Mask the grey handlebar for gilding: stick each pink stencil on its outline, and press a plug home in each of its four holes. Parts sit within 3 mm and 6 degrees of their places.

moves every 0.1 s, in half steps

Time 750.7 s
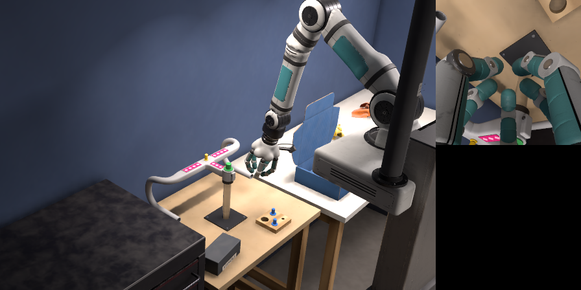C529 R546764686481596520427500431027t500478647i520494646m513517646r488517646l480494646e579606651

R520516501500508502500
R519518498501508502500
R535538492503516505500
R553564486503524511500
R562578482503528515500
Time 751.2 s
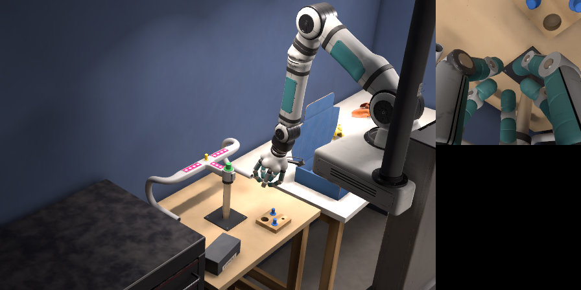C529 R555775684479595525418497443028t500478647i520493647m513517646r487518646l480494646e578613656

R560580480504530517500
R553578478508528518500
R544572480512524519500
R528556486514518520500
R514538493513514515500
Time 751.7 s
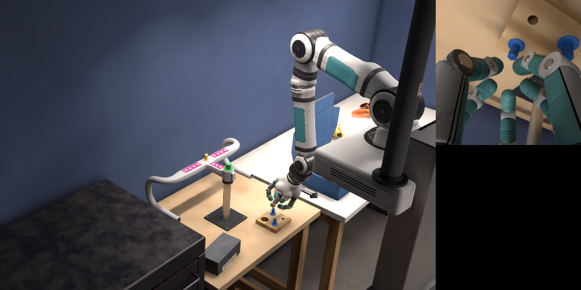C529 R566794680470587538409485462028t500478647i520493647m513517646r487518646l480494646e577636666

R506520499508508508500
hold
R502498500501500502500
hold
hold
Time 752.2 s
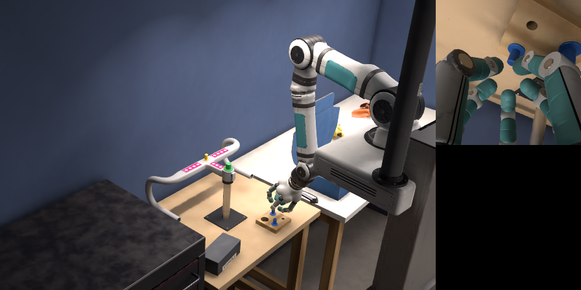C529 R566795680468585541408484463028t500478647i520493647m513517646r487518646l480494646e576641667

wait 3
R500500500
hold
R500498498
hold
hold
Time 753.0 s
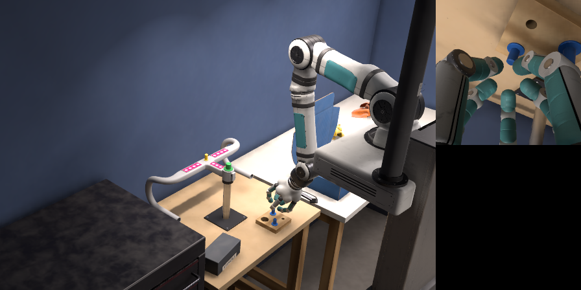C529 R566795680468585541408484463028t500478647i520493647m513517646r487518646l480494646e576641667

R497512505
R493528511
R493534511500500498500
R494532509
R497526505
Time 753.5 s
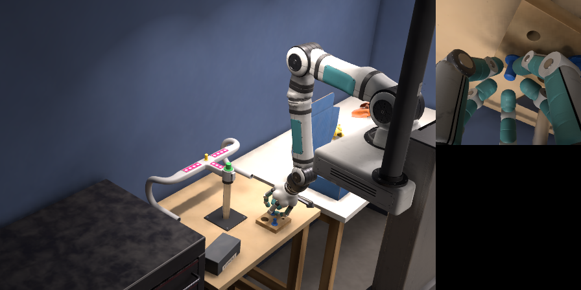C529 R564803682469586541408485463028t500478647i520493647m513517646r487518646l480494646e575647667

R500520500
R502510500
Ri503499501
Ri505498502
Rt500502500i503499502m499500500r501499500l501500500
Rt500505500i500500502m497497500r503496500l504501500
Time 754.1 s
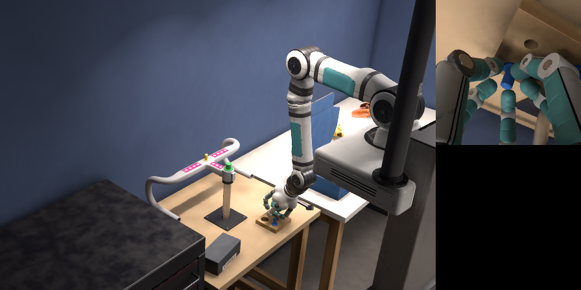C529 R564805682469586541408485463027t500479647i517495644m513517646r487517647l480494646e575650667

Rt500505500
Rt500505500i500500502m498496500r503496500l504501500
Rt500505500i499500502m498496500r503496500l504501500
Rt500505500i499500502m498496500r503496500l504501500
Rt500505500i503499502m497496500r503496500l504501500
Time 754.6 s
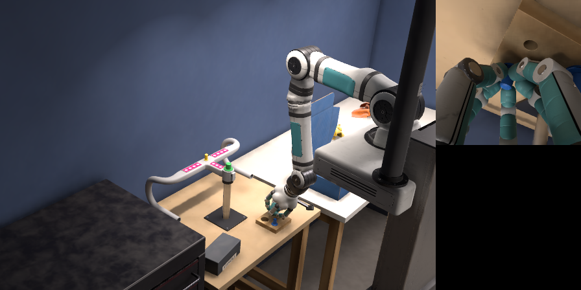C529 R564805682469586541408485463013t500486647i513496646m509512646r491512647l485495647e575650667

Rt500501500m497496500l500500499
Rt500500499m497496500r500499499l500500499
R500500500t500502499i501499501m499499500r501498499l501500500
Rt500508497i495501498m496495496r505492496l509503497
Rt500513494i489504494m492490491r510487491l515505492
Rt500515491i484505490m489486488r512483487l519506488
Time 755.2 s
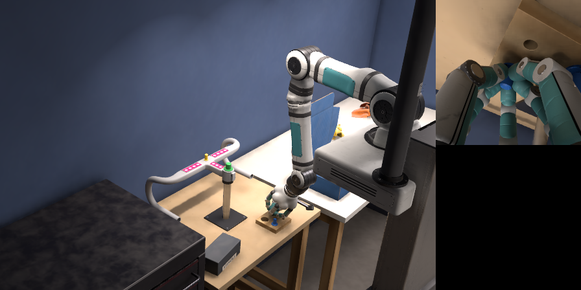C529 R564805682469586541408485463009t500487647i513496645m507509646r493511647l486496647e575650667

Rm490486489
Rr511484488l517505489
hold
Rl516505490
R500496502
R500480502
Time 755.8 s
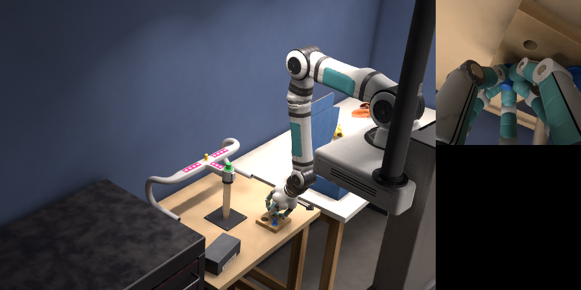C529 R564805682469586541408485463008t500488647i513496645m507509646r493510647l487496646e575650667

R500464502499502504500
R500468502495510511500
R501482504489520518500
R503490503486526523500
R503490505486528523500
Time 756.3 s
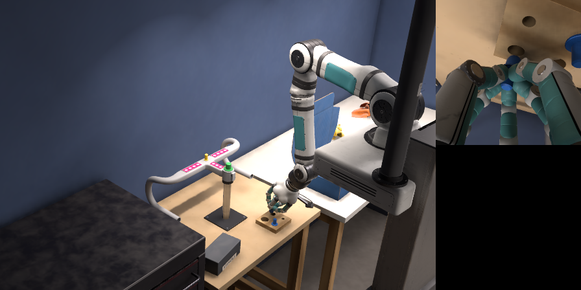C529 R563799683465585540407472477008t500488647i512496645m507509646r494510646l488496646e578645669

R502492507486528523500
R500494508486528523500
R500494510484528523500
R501494513484528523500
R501494513486526523500i485506490r509484489l516504490
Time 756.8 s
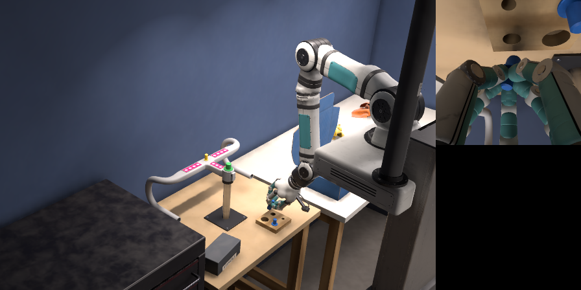C529 R563797686457582538413451507008t500488647i512496645m507509646r494510646l488496646e583645672

R501494513486526523500
R501494515484528523500
R498496516484528523500
R498496516484528523500
R500496516484528523500
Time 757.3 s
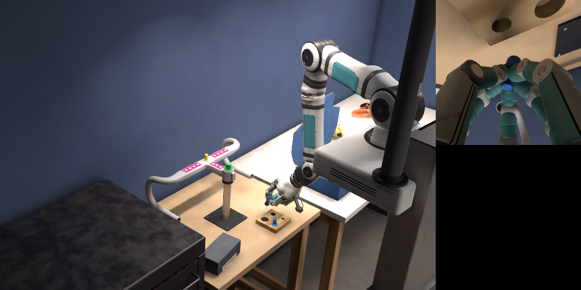C529 R562796690450577539430437535008t500488647i512496645m507509646r493510646l488496646e588647675

R500496516484526523500
R500496518484526525500
R499494520484526525500
R499496520484526523500
R498496518484526523500
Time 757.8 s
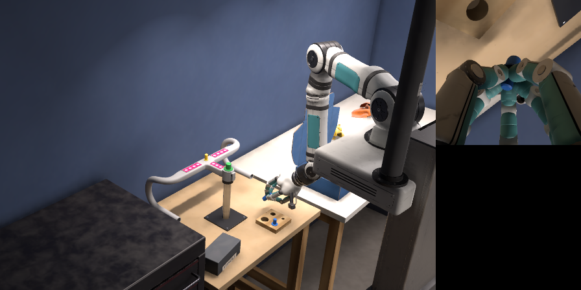C529 R561795695444572540457433560008t500488647i512496645m507509646r493510646l488496646e593649678

R500496518484528523500
R500496518482526522500
R500496518482526524500
R499494520482526524500
R499496520484524525500
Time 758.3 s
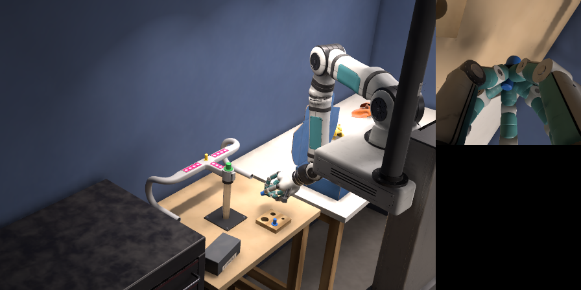C529 R560795701439566544489438578008t500488647i512496645m507509646r493510646l488496646e596651679

R500496518484524525500
R500496518482524524500
R498496518482524524500
R498496518482524524500i484506489m491485489l515505491
R500496518482524524500
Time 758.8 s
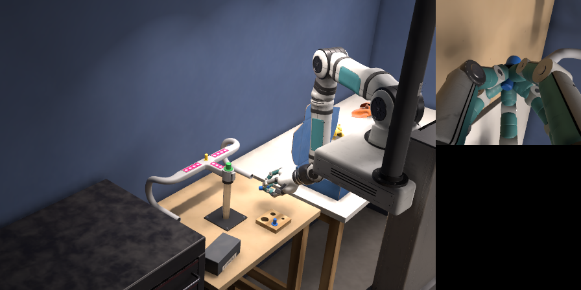C529 R559794706435560547520454586008t500488647i512496645m507509646r493510646l488496646e598655681

R500496516482524524500
R499496514482524524500
R499496514482524524500
R498498516481522526500
R499498514481522526500
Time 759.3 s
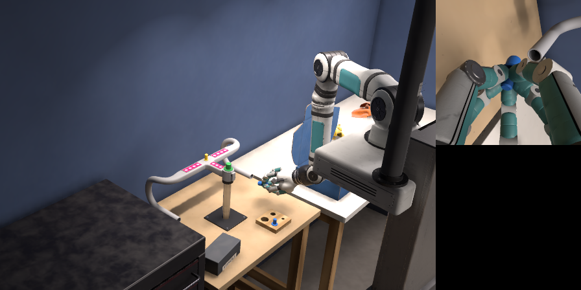C529 R558793711433554551545475585008t500488647i512496645m507509646r493510646l488496646e600658681

R499498512481522526500
R497498512481522526500
R497500512483522527500
R496500509483520527500
R496502507481520526500
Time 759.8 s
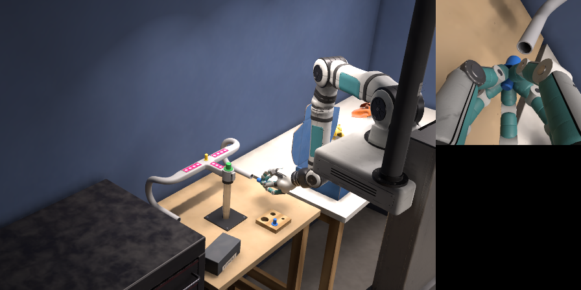C529 R557793715432546557566506575008t500488647i512496645m507509646r493510646l488496646e600663681

R496500507481520526500
R497502503484516523500
R497502503488512518500
R500500502493508511500
hold
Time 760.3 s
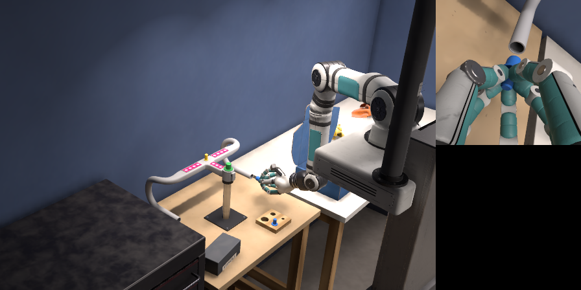C529 R556794716432541560572528563008t500488647i512496645m507509646r493510646l488496646e599666680

Rt501513492r509484489l515503491
hold
hold
hold
R489502510500498500500
